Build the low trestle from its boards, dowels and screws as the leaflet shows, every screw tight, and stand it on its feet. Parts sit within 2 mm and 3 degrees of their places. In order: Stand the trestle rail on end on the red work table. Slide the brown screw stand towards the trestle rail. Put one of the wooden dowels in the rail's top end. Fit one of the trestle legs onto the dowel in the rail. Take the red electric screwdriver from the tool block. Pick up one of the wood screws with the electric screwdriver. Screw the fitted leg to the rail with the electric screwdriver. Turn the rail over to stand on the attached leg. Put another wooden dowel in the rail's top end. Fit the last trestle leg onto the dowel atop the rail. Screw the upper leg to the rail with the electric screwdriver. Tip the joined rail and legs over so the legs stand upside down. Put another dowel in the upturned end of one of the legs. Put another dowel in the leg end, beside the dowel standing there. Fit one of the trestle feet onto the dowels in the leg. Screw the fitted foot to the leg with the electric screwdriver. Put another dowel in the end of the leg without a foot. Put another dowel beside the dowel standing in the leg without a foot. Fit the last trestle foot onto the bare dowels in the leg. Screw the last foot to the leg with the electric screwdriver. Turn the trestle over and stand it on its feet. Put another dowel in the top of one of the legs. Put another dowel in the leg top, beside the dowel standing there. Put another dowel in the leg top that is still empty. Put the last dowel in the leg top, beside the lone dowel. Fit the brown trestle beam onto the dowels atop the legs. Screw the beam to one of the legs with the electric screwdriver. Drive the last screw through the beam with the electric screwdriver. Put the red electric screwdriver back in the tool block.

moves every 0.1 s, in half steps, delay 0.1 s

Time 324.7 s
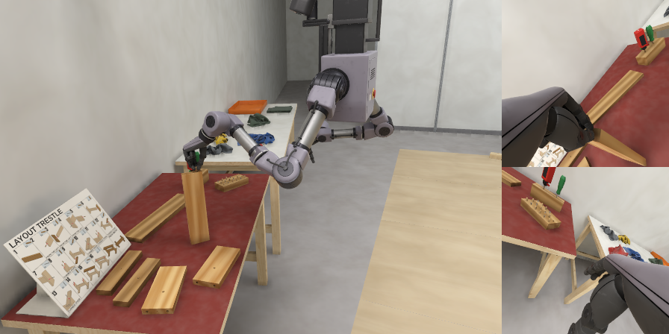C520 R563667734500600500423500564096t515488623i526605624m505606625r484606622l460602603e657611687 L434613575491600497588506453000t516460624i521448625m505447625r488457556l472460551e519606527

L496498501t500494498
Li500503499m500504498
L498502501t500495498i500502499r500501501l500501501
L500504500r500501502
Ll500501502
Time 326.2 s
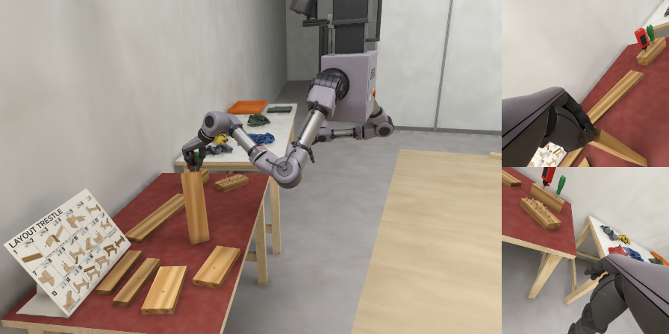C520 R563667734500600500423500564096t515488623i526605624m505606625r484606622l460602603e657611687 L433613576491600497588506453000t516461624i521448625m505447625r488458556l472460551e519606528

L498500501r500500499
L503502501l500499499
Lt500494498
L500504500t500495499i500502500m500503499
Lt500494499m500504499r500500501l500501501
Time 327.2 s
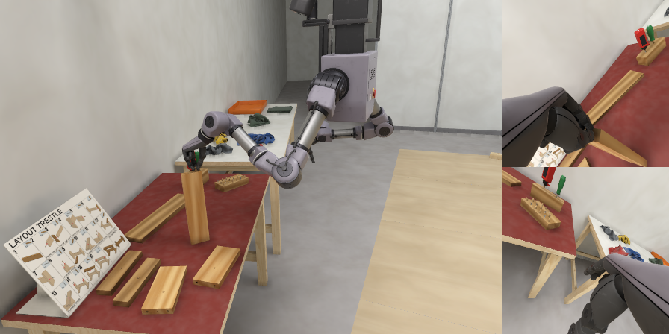C520 R563667734500600500423500564096t515488623i526605624m505606625r484606622l460602603e657611687 L433613576492600497588506453000t516461624i521449624m505448625r488458557l472460552e519607529

L501502497
L502504499
hold
L500504500
L499502503
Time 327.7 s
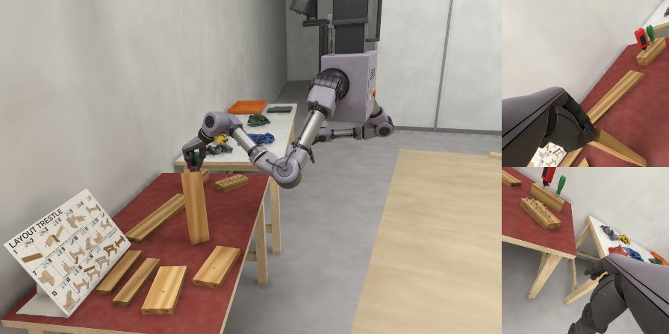C520 R563667734500600500423500564096t515488623i526605624m505606625r484606622l460602603e657611687 L433613576491600497588506453000t516461624i521449625m505448625r488458556l472460551e519607529

L501500502
hold
L500502500
L500504500t500495499i500502500m500503499
Lt500494498i500502499r500500501l500501501
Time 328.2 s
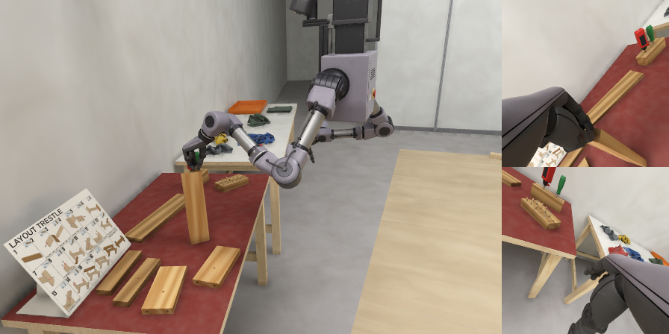C520 R563667734500600500423500564096t515488623i526605624m505606625r484606622l460602603e657611687 L433613576492600497588506453000t516461624i521448625m505447625r488458556l472460551e519607530

L500504500t500493498i500503499m500504499
L501502502t500492497m500505498
Lr500500499l500500499
L501500502l500499499
L503498501
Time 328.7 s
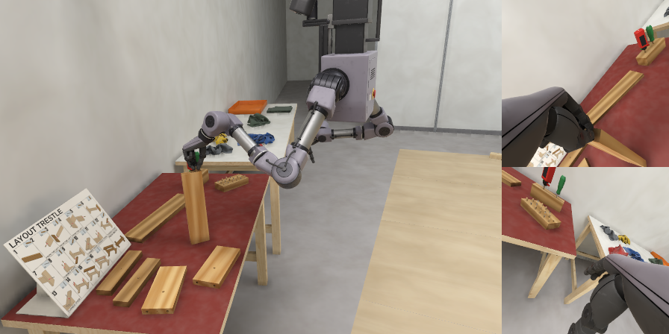C520 R563667734500600500423500564096t515488623i526605624m505606625r484606622l460602603e657611687 L433613577492600497588506453000t516461624i521448625m505448625r488458556l472460551e519608530

hold
L502498499t500495498i500502499m500503498
L504496499r500500501l500501501
Lr500500502
L500500500l500501501
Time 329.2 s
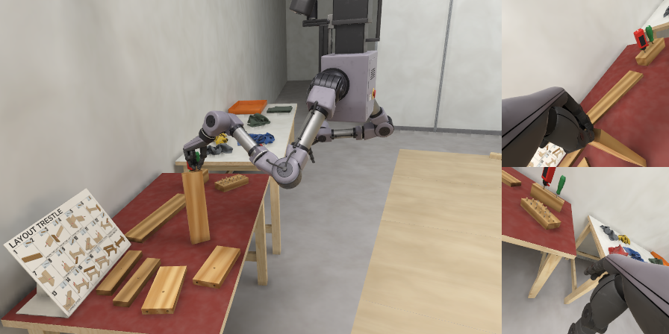C520 R563667734500600500423500564096t515488623i526605624m505606625r484606622l460602603e657611688 L434613577492600497588506453000t516461624i521448625m505447625r488458556l472460551e519607530

L498502501t500494498i500503499m500504498
L500504500
L502506499t500495499i500502499m500503499
Ll500500501
Lt500494498i500502499
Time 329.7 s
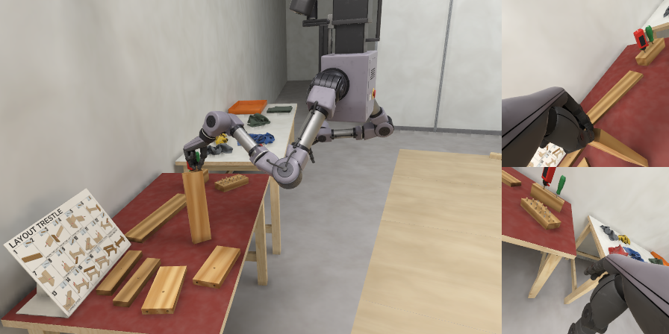C520 R563667734500600500423500564096t515488623i526605624m505606625r484606622l460602603e657611688 L434613577491600497588506453000t516461624i521448625m505448625r488458558l472461552e519607529

Lt500493497i500503499m500504498
Lt500492497r500500499l500499499
L500500500t500492498
Ll500499498
L498496501r500499499
L498494501t500495499i500502500m500503499
L500492500r500500501l500501501
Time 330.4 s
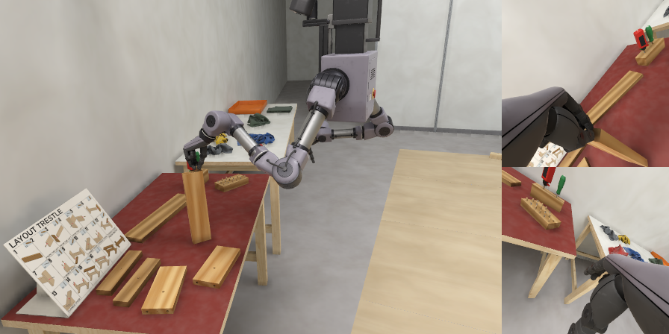C520 R563667734500600500423500564096t515488623i526605624m505606625r484606622l460602603e657611687 L434613577492600497588506453000t516461624i521448625m505447625r488457556l472460551e519607529

L500494500t500494498i500503499m500504498r500501501
Lt500493497
Lt500492497i500504498m500505497
Lr500500499l500499499
hold
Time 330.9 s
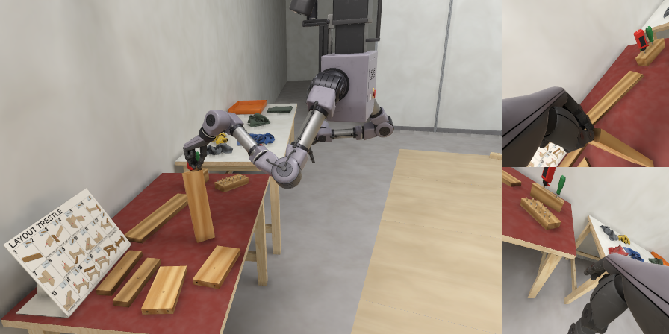C520 R563667734500600500423500564096t515488623i526605624m505606625r484606622l460602603e657611688 L434612577492600497588506453000t516460624i521448625m505447625r488458557l472460552e519607529

Lm500505498r500499499
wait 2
L498504494
L497510491t500493498i500503499
L499510492t500497498i500500499m500501498r500501502l500501502
L501510497t499503499i501494500m500495499r500503506l501502505
